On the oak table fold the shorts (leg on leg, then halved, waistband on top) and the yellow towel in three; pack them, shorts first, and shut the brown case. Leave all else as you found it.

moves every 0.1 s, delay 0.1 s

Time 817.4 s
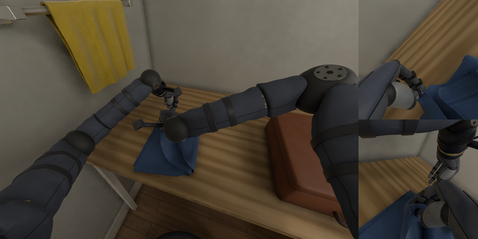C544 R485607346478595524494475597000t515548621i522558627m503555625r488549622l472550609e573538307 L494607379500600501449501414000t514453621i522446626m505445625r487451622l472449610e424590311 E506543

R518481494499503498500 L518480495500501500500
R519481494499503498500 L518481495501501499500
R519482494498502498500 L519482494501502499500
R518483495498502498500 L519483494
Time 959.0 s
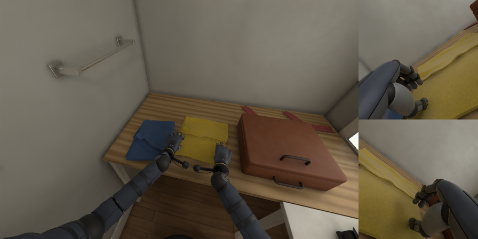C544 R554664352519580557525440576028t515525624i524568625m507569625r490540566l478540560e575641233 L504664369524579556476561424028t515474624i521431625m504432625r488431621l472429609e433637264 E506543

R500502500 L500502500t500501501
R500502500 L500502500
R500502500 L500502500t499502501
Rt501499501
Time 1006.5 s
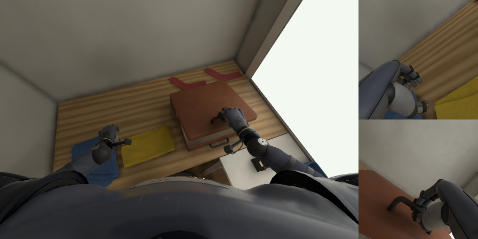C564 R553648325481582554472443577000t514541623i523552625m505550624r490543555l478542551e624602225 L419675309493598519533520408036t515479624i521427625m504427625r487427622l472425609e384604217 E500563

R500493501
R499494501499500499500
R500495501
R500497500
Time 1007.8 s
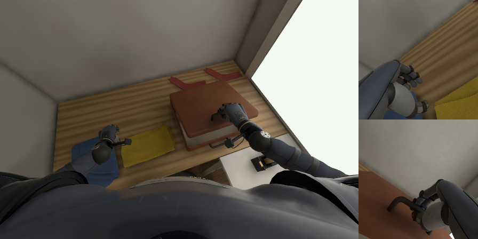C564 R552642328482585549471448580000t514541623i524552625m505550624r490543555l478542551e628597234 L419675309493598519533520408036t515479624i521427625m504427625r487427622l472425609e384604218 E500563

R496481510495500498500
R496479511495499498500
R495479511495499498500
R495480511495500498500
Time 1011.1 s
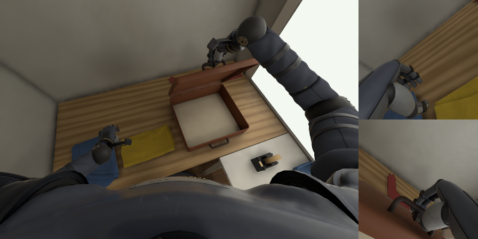C564 R537607369500600501466499594000t514541623i523551624m506549623r490543555l478542551e604585297 L419675309493598519533520408036t515479624i521427625m504427625r487427622l472425609e384604217 E500563

R492492518495500498500
R493493515496500498500
R495494511498500499500
R497495506499499500500
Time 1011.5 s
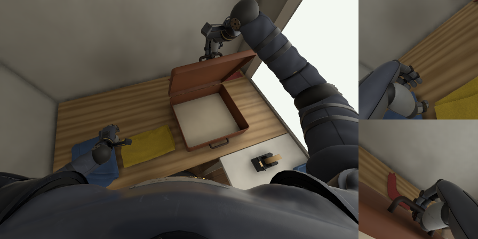C564 R534605376503600494466506594000t514541622i523551624m506549623r490543555l478542551e597582303 L419675309493598519533520408036t515479624i521427625m504427625r487427622l472425609e384604217 E500563

R499496502
R499497500500500500500
hold
hold
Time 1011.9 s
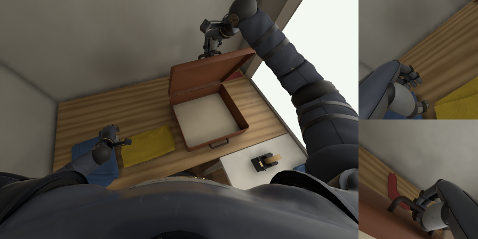C564 R534605377503600493466507594000t514541622i523551624m506549623r490543555l478542551e596581304 L419675309493598519533520408036t515479624i521427625m504427625r487427622l472425609e384604217 E500563

R500497498
R501497498 L500500500 B500500501
L501500500 B500500502
R502497499 B500500503
R502497498 L501499500 B500500505
R502497498501501500500 L502499500500501500500 B500500506
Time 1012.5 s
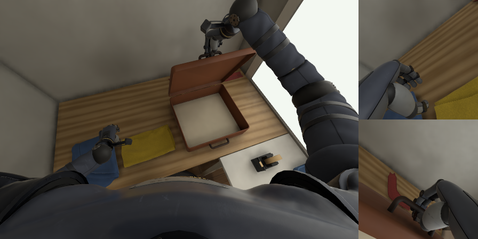C564 R535605377503600493466507594000t514541622i523551624m506549623r490543555l478542551e596581304 L419675309493598519533520408036t515479624i521427625m504427625r487427622l472425609e384604217 E500563

R502497498 L502500501 B500500507
R504497497500501500500 L502500502500501500500 B500500507
R506498497 L504500503500501500500 B500500509
R508498497500501500500 L505499503500502500500 B500500510
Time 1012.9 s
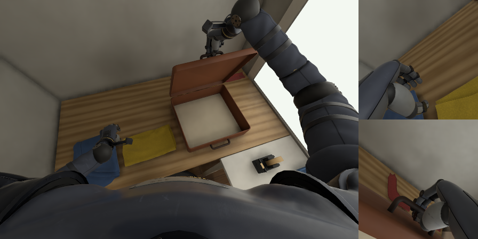C564 R537605376503600493468507594000t514541622i523551624m506549623r490543555l478542551e598581303 L421675310494598519532520407036t515479624i521427625m504427625r487427622l472425609e384605218 E500563

R508497497500501500500 L505499503 B500500511
R509498496500502500500 L505500504500502500500 B500500511
R510498496500502500500 L506500505500502500500 B500500512
R512498496500502500500 L507500506501502500500 B500500513
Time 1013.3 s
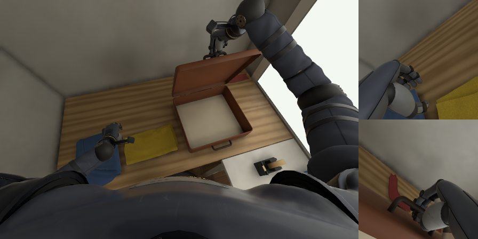C564 R541605375502600493470507595000t514541622i523551624m506549623r490543555l478542551e601582301 L423675312494598519529520406036t515479624i521427625m504427625r487427622l472425609e385607220 E500563

R512498495500502500500 L508500505501502499500 B500500515
R513498495500502500500 L508500505500503499500 B500500516
R513498495500502500500e512496493 L508500507500503500500 B500500516
R515498494500503500500 L509500508500503500500 B500500517
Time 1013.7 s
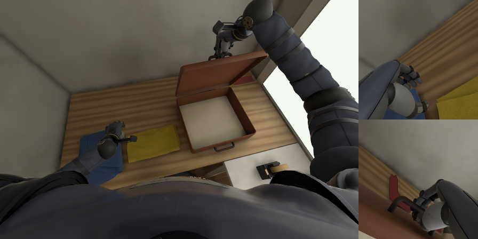C564 R547605374502600493473507596000t514541622i523551624m506549623r490543555l478542551e605581299 L426675315495598519526520406036t515479624i521427625m504427625r487427622l472425609e387609222 E500563

R516498494500503500500 L511499508500503500500 B500500518
R517498493500503500500 L512499507500504500500 B500500519
R517498492500503500500 L512500508500504500500 B500500519
R519498492500504500500 L512500508500504500500 B500500520
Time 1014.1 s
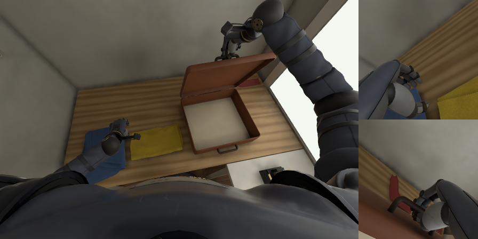C564 R554605371502600493478507597000t514541622i523551624m506549623r490543555l478542551e610581295 L431675319496598519521520404036t515479624i521427625m504427625r487427622l472425609e389611225 E500563

R519498492500504500500 L513500508500504500500 B500500521
R519498492500503500500 L513500508500504500500 B500500521
R520498491500503500500 L514499509500504499500 B500500522
R521498490500504500500 L515499509500504499500 B500500522
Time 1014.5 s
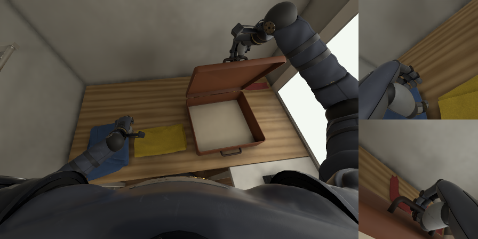C564 R562604368501600493483507598000t514541622i523551624m506549623r490543555l478542551e616580289 L437675323497598519516520403036t515479624i521427625m504427625r487427622l472425609e391614229 E500563

R521498489500504500500 L515500509501504500500e505505512 B500500523
R521498488500504500500 L516500508501504500500 B500500523
R522498488500505500500 L516500508500504500500 B500500524
R522498488500505499500 L517500508500505500500 B500500525
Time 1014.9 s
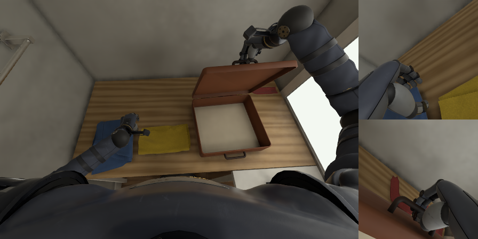C564 R572604364501600493490507599000t514541622i523551624m506549623r490543555l478542551e622579282 L444675327498598520510520403036t515479624i521427625m504427625r487427622l472425609e394617234 E500563

R522498487500504499500 L517499508500505500500 B500500525
R522498487500504500500 L517500508500505500500 B500500525
R523498486500505500500 L518499509500505500500 B500500525
R523498485500505500500 L519499508500505500500 B500500525
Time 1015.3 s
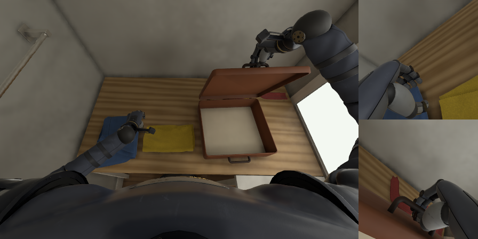C564 R582604359501600493497507600000t514541622i523551624m506549623r490543555l478542551e628576274 L452675331499598520503520402036t515479624i521427625m504427625r487427622l472425609e397619238 E500563

R523498484500505500500 L520500507500505499500 B500500525
R523498484500505500500 L519500507500505499500 B500500526
R522498484500505500500 L519500506500505500500 B500500526
R522499483500504500500 L519499507500505500500 B500500526
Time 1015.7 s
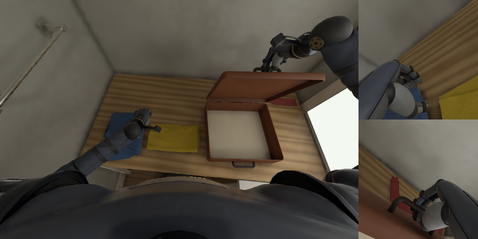C564 R593604352500600493505507600000t514542622i523551624m506549623r490543555l478542551e634572265 L460675334501598520495520402036t515479624i521427625m504427625r487427622l472425609e402622243 E500563

R522498482500504500500 L520500506500505500500 B500500526
R522498482500505500500 L521500506500505500500e509503513 B500500526
R521498482500505500500 L521500505500505500500 B500500525
R521498481500505500500 L520499505500505499500 B500500525
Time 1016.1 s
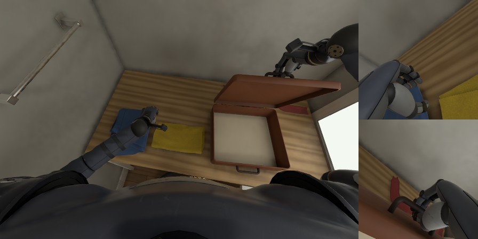C564 R602605345499600493512507599000t514542622i523550624m506549623r490543555l478542551e638563253 L469675337502598520488520403036t515479624i521427625m504427625r487427622l472425609e406624249 E500563

R521498481499505500500 L520499505500505499500 B500500525
R520498481500505500500 L520500504500505500500 B500500525
R520498481500505500500t500515494 L520499504501505500500 B500500525
R519498480500505500500 L520500503500505500500 B500500525
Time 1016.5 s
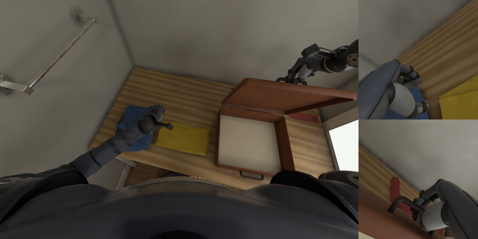C564 R611605337499600493520507598000t514542622i523550624m506549623r490543555l478542551e641551243 L478675339504598519481520404036t515479624i521427625m504427625r487427622l472425609e411625253 E500563

R519498480500504500500 L520500503500505500500 B500500524
R518498480500504500500 L520499503500505500500 B500500523
R518498480500505500500 L520500502500505500500 B500500523
R517498480500505500500 L520499502500505499500 B500500522
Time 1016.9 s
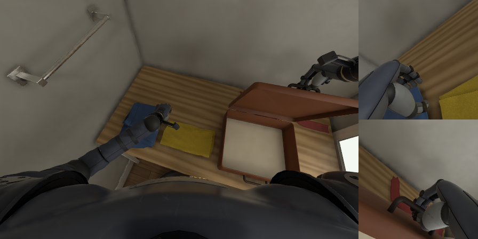C564 R620605329499600493526507596000t514541622i523551624m506549623r490543555l478542551e640538233 L487675341505598519474520405036t515479624i521427625m504427625r487427622l472425609e416626257 E500563

R517498480500504500500 L519500501500505499500e508500510 B500500522
R516498480500504500500 L518500501500505500500e508500510 B500500521
R516498480500504500500 L518499501500504500500e509500509 B500500521
R516498480500504500500 L518499500500504500500 B500500520
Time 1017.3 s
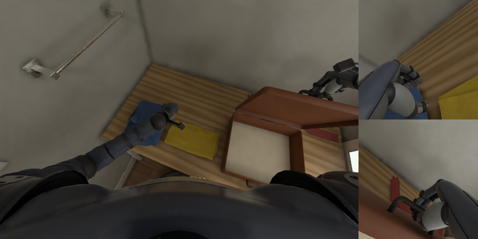C564 R627604321498600494533507594000t514542622i523551624m506549623r490543555l478542551e637529226 L495675341507598518467520408036t515479624i521427625m504427625r487427622l472425609e420626261 E500563

R515498480500504500500 L518499499501504500500 B500500519
R514498480500504500500 L517500499500504500500 B500500518
R513498481500504500500 L517500499500504500500 B500500518
R513498482500504500500 L515499499500504500500 B500500517
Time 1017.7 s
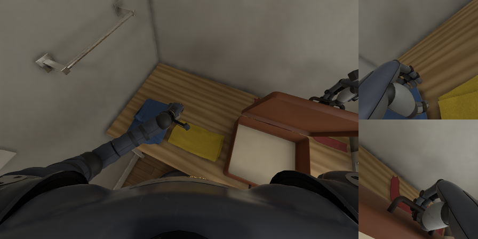C564 R633605313498600494538507592000t515542623i523551624m506549623r490543555l478542551e633523220 L503675342508598518462520410036t515479624i521427625m504427625r487427622l472425609e424627264 E500563

R511498483500504500500 L514499499500503500500 B500500516
R510498483500503500500 L513499499500503500500 B500500515
R510497484500503500500 L514500499500503499500 B500500515
R509497485500503500500 L513500499500503499500 B500500514
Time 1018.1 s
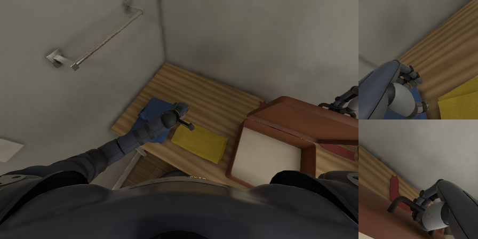C564 R638605306497600494543507590000t515542623i523551624m506549623r490543555l478542551e630519215 L509675341509598518457520412036t515479624i521427625m504427625r487427622l472425609e428627266 E500563

R508498486500503500500 L512499498500503500500 B500500512
R507498485500502500500 L511499498501503500500 B500500511
R507497486500502500500 L510499498500503500500 B500500511
R507497487500502500500 L509500498500502500500 B500500510
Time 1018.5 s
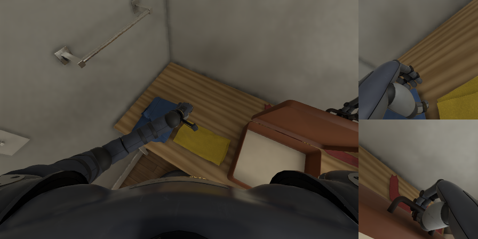C564 R641605300497600494547507588000t515542623i523551624m506549623r490543555l478542551e628516211 L515675341510598518454520414036t515479624i521427625m504427625r487427622l472425609e430627268 E500563

R505497489500502500500 L509499498500502500500 B500500508
R505497489500502500500 L508500498500502500500 B500500507
R504497490500502500500 L507499498500502500500 B500500507
R503497492 L505499498 B500500506
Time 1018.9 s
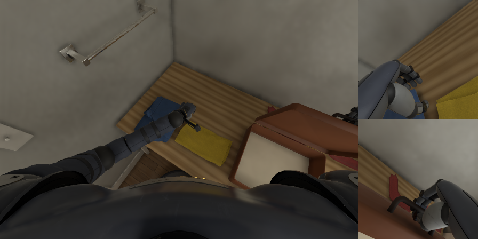C564 R644605296496600494550507586000t515542623i523551624m506549623r490543555l478542551e626514208 L518675340510598517451520415036t515479624i521427625m504427625r487427622l472425609e433627269 E500563

R502497493500501500500 L504499499500501500500e501498505 B500500504
R502497493 L504500499500501500500 B500500503
R501497494500501500500 L503500499
R500497495 L502500498500501499500
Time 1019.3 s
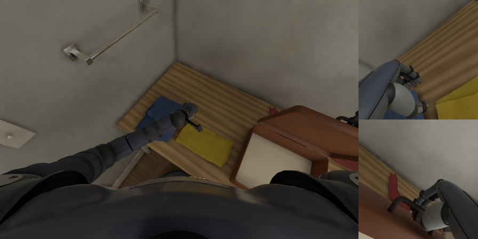C564 R645605293496600493551508586000t515542623i523551624m506549623r490543555l478542551e625513207 L521675340510598517450519416036t515479624i521427625m504427625r487427622l472425609e434626270 E500563

R500497496 L502499499
R500497497 L501499499501501500500
R500497498
hold
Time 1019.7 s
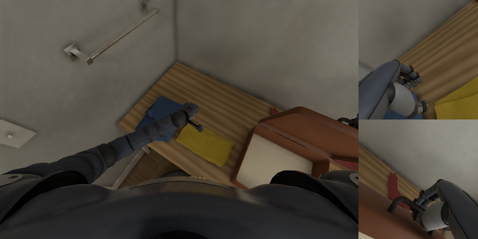C564 R646605292496600493552508585000t515541623i523551624m506549623r490543555l478542551e624513206 L521675340511598517449520417036t515479624i521427625m504427625r487427622l472425609e434626271 E500563

hold
R500498501500501500500
R502499503500501501500
R504498507499500502500
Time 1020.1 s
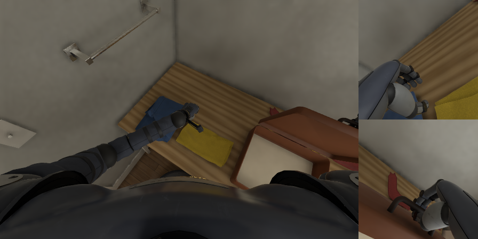C564 R646605293496600493553508585000t514542623i523551624m506549623r490543555l478542551e625513207 L522675340511598517449520417036t515479624i521427625m504427625r487427622l472425609e434626271 E500563

R507497511497500502500
R510497515496500502500t499515494
R511497517496500502500
R511497517495500503500
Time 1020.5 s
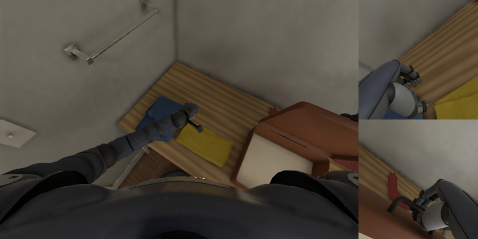C564 R650604298493599489553513584000t514542623i523550624m506549623r490543555l478542551e629516213 L522675340511598517449520417036t515479624i521427625m504427625r487427622l472425609e434626271 E500563

R511498516495500503500
R511498517496500503500
R511499517496500503500
R512499517496500503500
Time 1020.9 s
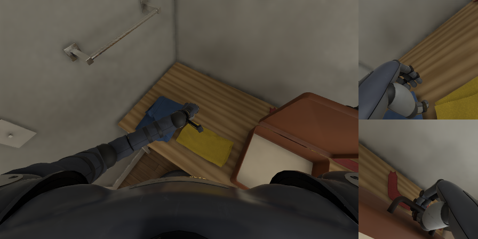C564 R654603305489598482552521583000t514542623i523550624m506549623r490543555l478542551e634523221 L522675340511598517449520417036t515479624i521427625m504427625r487427622l472425609e434626271 E500563

R511500517496499503500
R511500517496499502500
R511500516497500502500
R510501515497500501500
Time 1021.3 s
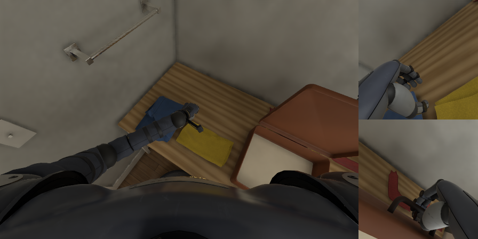C564 R658604312485596476550529581000t514542623i523550624m506549623r490543555l478542551e638531229 L522675340511598517449520417036t515479624i521427625m504427625r487427622l472425609e434626271 E500563

R508501513498500501500
R505500509
R503499505
R501499502500500500500t503517493i497490496
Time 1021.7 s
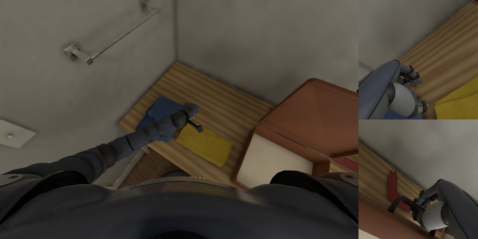C564 R661605317483595473550532580000t514542623i523550624m506549623r490543555l478542551e639537233 L521675340511598517449520417036t515479624i521427625m504427625r487427622l472425609e434626271 E500563

hold
Rt502517493
hold
R500499500
R501499501
R502500503
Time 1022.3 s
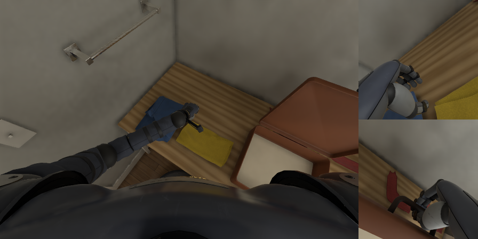C564 R662605318483595473550532580000t515542622i523551625m506549623r490543555l478542551e640538234 L522675340511598517449520417036t515479624i521427625m504427625r487427622l472425609e434626271 E500563

R503501504499500501500
R504501505
R503501505
R503501504
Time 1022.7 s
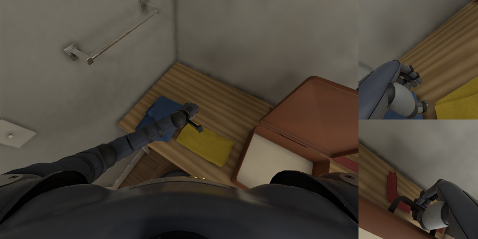C564 R663605319482594472550533580000t515542622i523551625m506549623r490543555l478542551e641542236 L522675340511598517449520417036t515479624i521427625m504427625r487427622l472425609e434626271 E500563

R503501504499500500500t500517493
R503500504
R503501504499500501500
R504501505t503517493
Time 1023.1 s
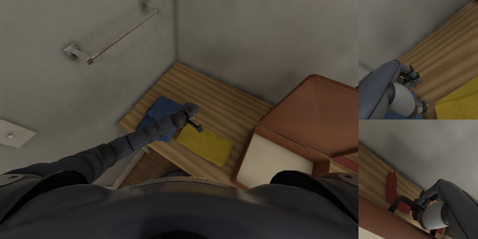C564 R664606321482594471550534580000t515543623i522551625m506549623r490543555l478542551e641546239 L522675340511598517449520417036t515479624i521427625m504427625r487427622l472425609e434626271 E500563

R504501505499499501500
R503500505t502517493
R503500504499500500500
R503500504499500500500t501517493i498489496
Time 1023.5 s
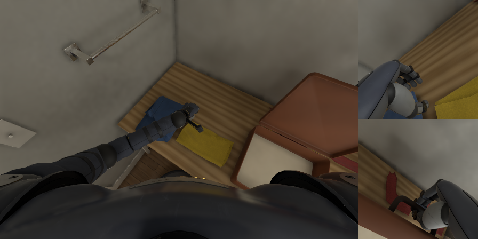C564 R666607323481593470549536579000t515543623i523551625m506549623r490543555l478542551e641552242 L522675340511598517449520417036t515479624i521427625m504427625r487427622l472425609e434626271 E500563

R503500504499500501500
R503501505499500501500
R503501505
R503501505499500501500
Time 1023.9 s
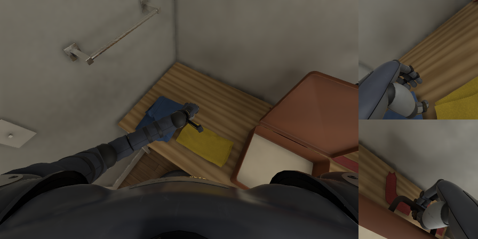C564 R667607326480593468549538579000t515543623i523552625m506549623r490543555l478542551e640557246 L522675340511598517449520417036t515479624i521427625m504427625r487427622l472425609e434626271 E500563

R503501504499500501500
R503501504
R503501504499500500500
R503501505498500501500
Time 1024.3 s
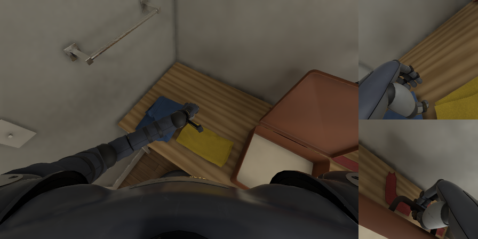C564 R668608327479592467549539578000t515543623i523552625m506549623r490543555l478542551e639562250 L522675340511598517449520417036t515479624i521427625m504427625r487427622l472425609e434626271 E500563

R503501505
R503501505t500518492
R503501504499500500500
R503501504499500501500
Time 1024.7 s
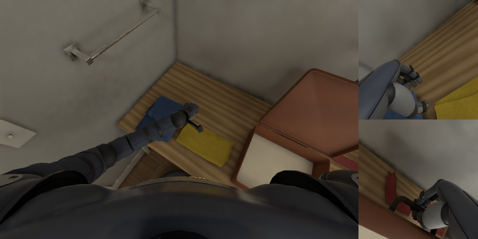C564 R669609329478591465548542577000t515542623i523551625m506549623r490543555l478542551e638565255 L522675340511598517449520417036t515479624i521427625m504427625r487427622l472425609e434626271 E500563

R503501504499500501500
R503501505
R503501505499499500500
R503502506499499501500t500518492i498490496m499493497
